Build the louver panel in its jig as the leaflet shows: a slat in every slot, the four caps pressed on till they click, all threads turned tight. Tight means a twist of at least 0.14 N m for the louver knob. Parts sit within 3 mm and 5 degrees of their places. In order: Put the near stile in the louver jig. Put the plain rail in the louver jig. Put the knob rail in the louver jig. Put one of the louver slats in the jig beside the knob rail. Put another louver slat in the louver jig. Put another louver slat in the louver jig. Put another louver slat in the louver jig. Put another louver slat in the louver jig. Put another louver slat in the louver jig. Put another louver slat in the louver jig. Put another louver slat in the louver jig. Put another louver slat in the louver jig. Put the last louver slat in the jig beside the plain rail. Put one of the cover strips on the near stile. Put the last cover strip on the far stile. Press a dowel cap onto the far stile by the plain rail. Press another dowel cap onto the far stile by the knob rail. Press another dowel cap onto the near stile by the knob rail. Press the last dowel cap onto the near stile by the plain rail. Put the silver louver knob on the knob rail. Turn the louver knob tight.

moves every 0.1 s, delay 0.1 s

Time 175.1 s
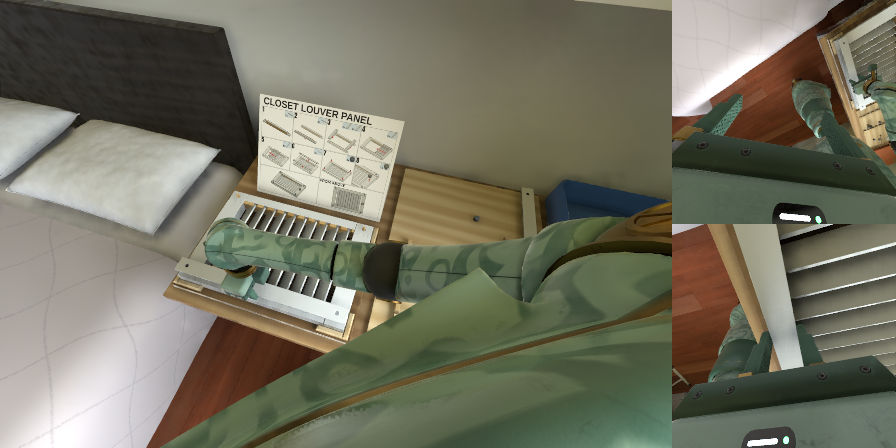C556 R451662315500600499531501595035e521598296 L365537266499600500588501547110e433504278 E472556

R500503498
R500503499
R500504500
R500503500
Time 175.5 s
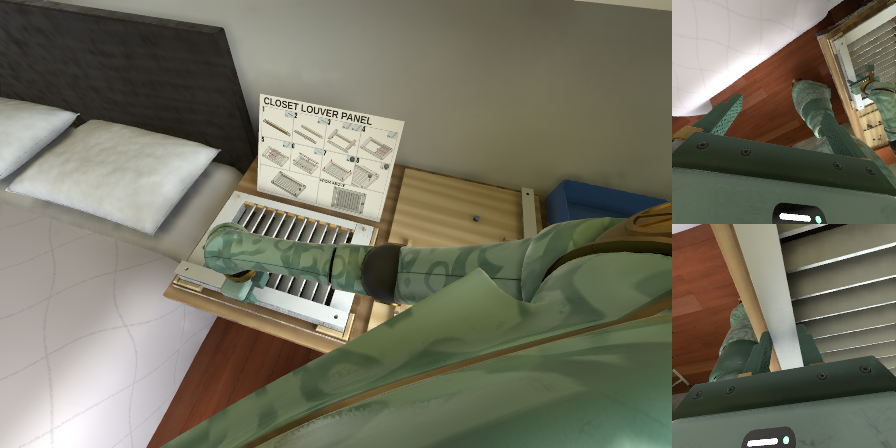C556 R451664314500600499531501595035e520598296 L365537266499600500588501547110e433504278 E472556

R501502501
R501501501
R500501499
R499501497
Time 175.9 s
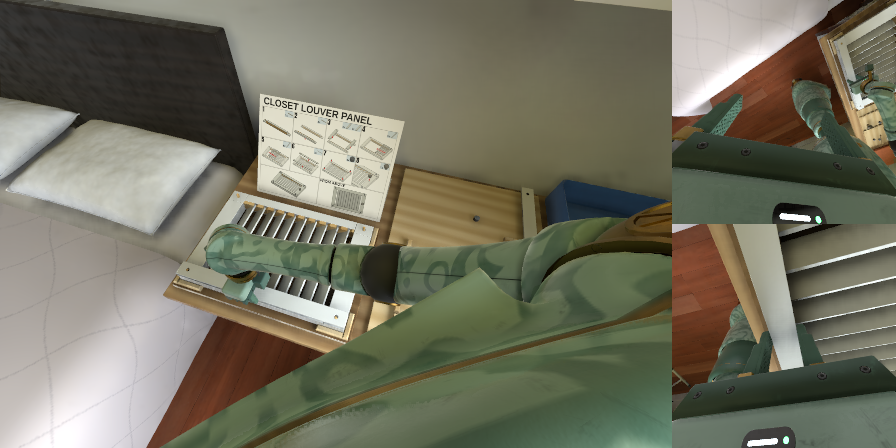C556 R451665314500600499531501595035e520598296 L365537266499600500588501547110e433504278 E472556

R500502498
R500502500
R500503500
R500503500500500500513
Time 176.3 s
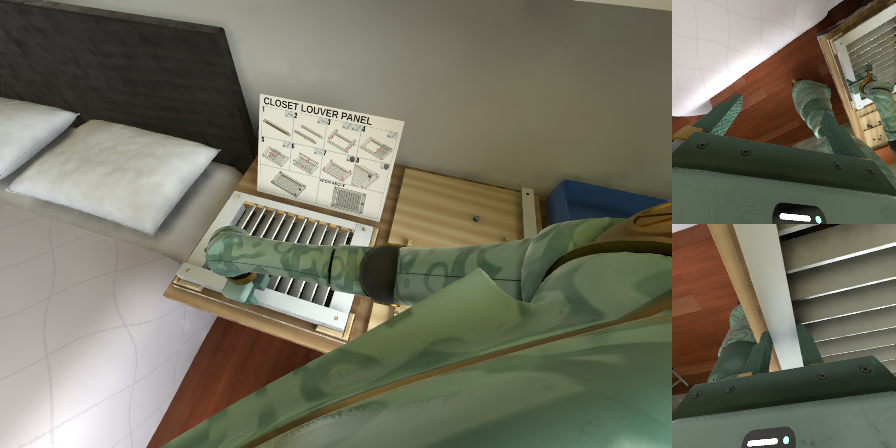C556 R451666313500600499531501595035e520598295 L365537266499600500588501547110e433504278 E472556

hold
hold
hold
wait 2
R501491500
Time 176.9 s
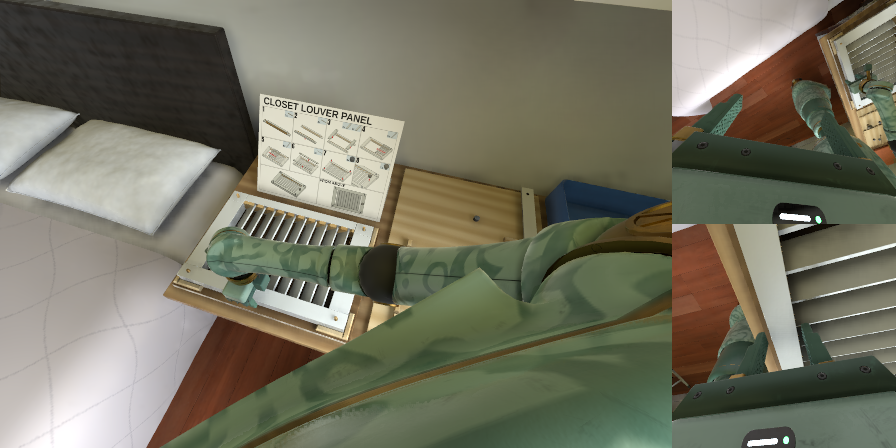C556 R450667314500600499531501595048e519597295 L365537266499600500588501547110e433504278 E472556

R503481500500501500500
R512475501500504500500
R524474503500509500497
R540483506500514500500 L501499500
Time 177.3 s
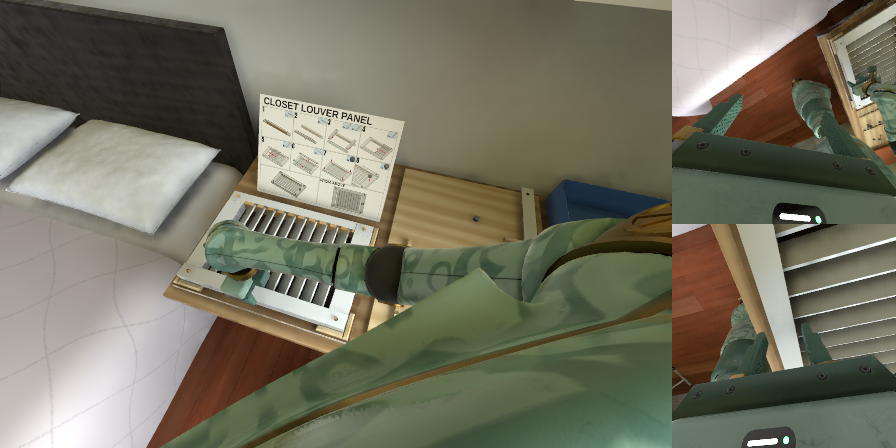C556 R453660314500600499533501594048e523599296 L365537266499600500588501547110e433504278 E472556

R552495508500517499500
R556501509500519499500
R556502509501519500500
R557501508501519500500
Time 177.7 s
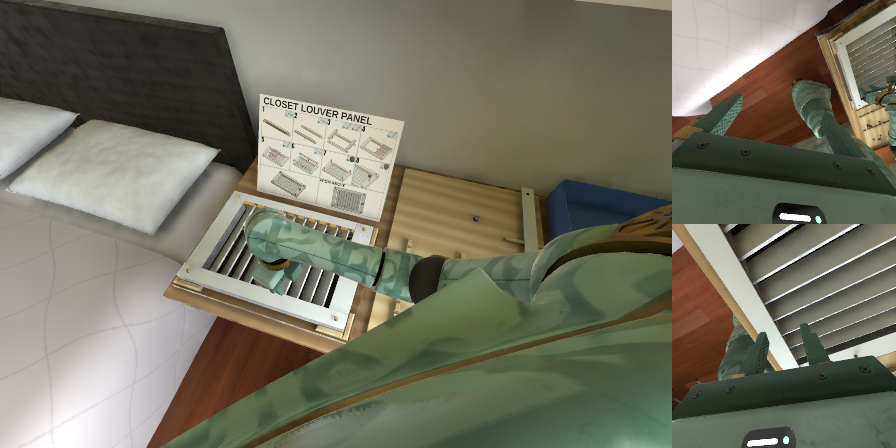C556 R472656317499600500554501584045e542605294 L365536267499600500588501547110e433504278 E472556

R557501508500520499500
R557501509500520499500
R557502509500519500500
R557502509500519500500
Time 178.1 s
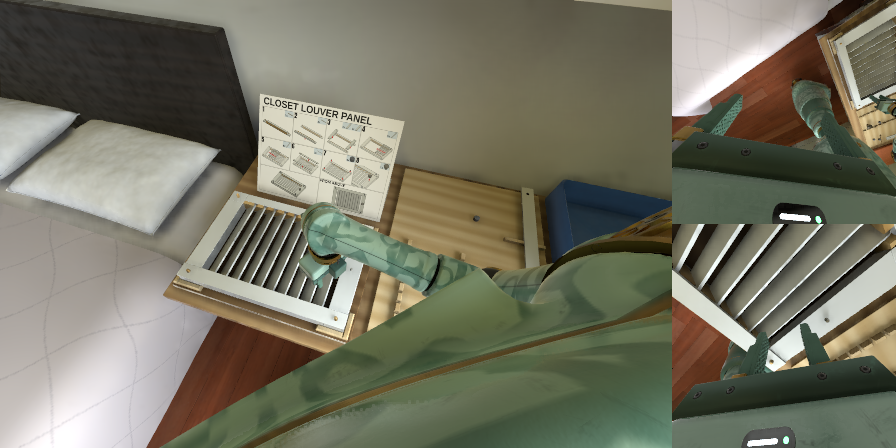C556 R496656321499600501576500565045e563607289 L365536267499600500588501547110e433504278 E472556

R556501509501519499500
R555501509501518499500
R556501509501518500500
R556501509501519500500
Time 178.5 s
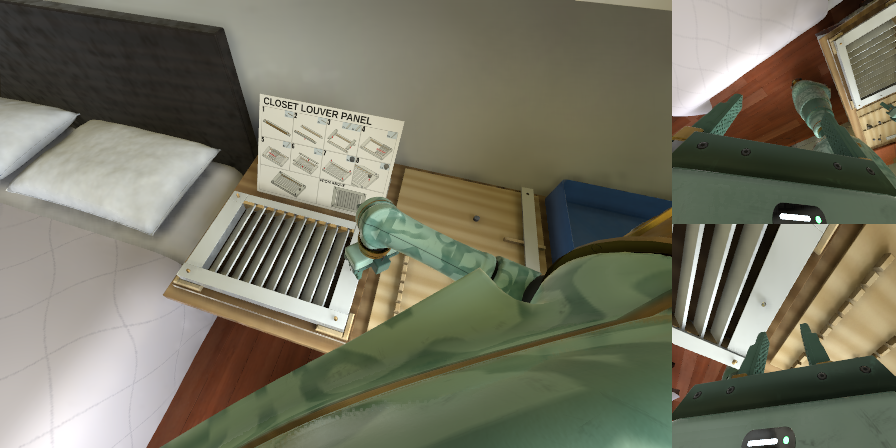C556 R521657325499600502591500541045e583602285 L365536267499600500588501547110e433504278 E472556

R555501508501519500500
R554501508501519500500
R555501508500519500500
R555501509500518500500e527479485
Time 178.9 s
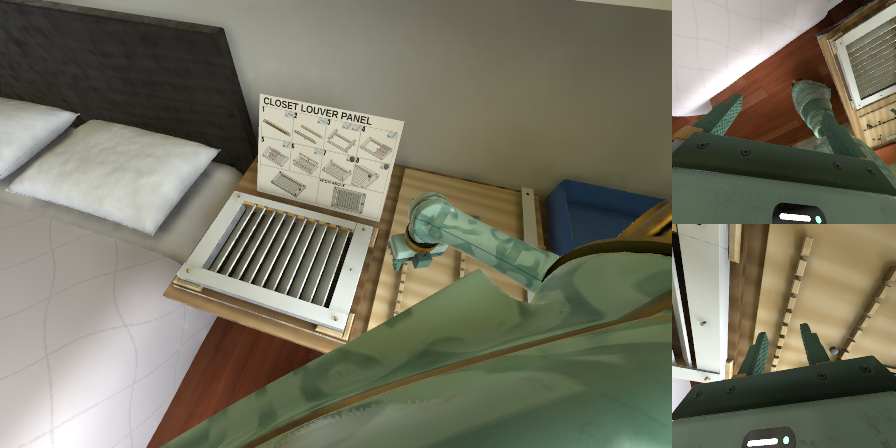C556 R545658329499600503599501513045e600593279 L365536267499600500588501547110e433504278 E472556

R556501509501518500500e522481484
R556501508501517500500e519482485
R555502508501515500500e516484487
R555502508501512499500e514486489
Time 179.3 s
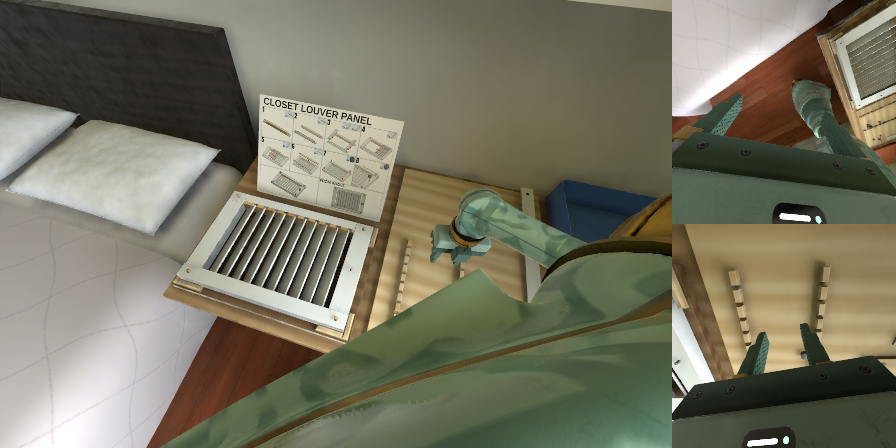C556 R569658333499600504599502485045e610585273 L365537267499600500588501547110e433505278 E472556

R555501508500509499500e511487492
R555501508500505500500
R556501508500502499500
R556500508
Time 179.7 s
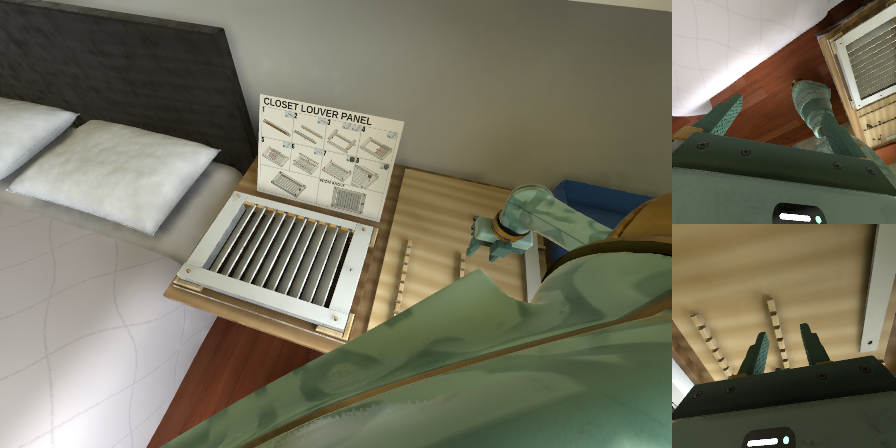C556 R593659336499600505596502471045e615579269 L365537267499600500588501547110e433505278 E472556

R555500508
R555500508
R554501508e499500509
R550508507
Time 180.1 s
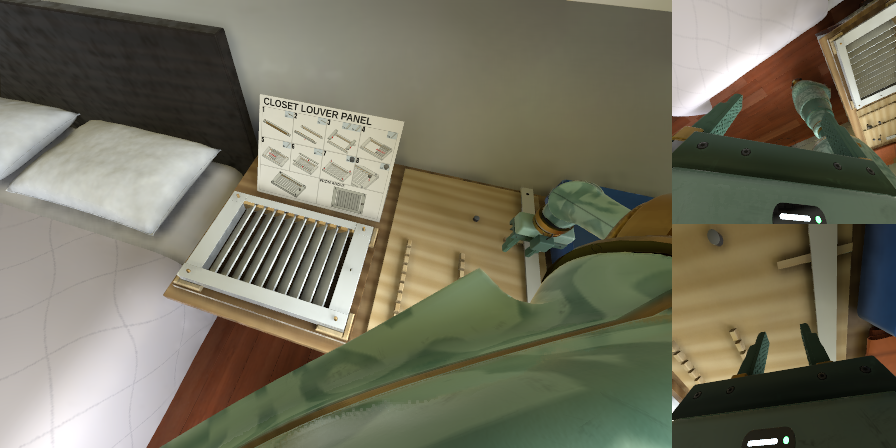C556 R617660340500600504596502471045e618575271 L365537267499600500588501547110e433505278 E472556

R542515506
R526518504
R511518502
R502512500
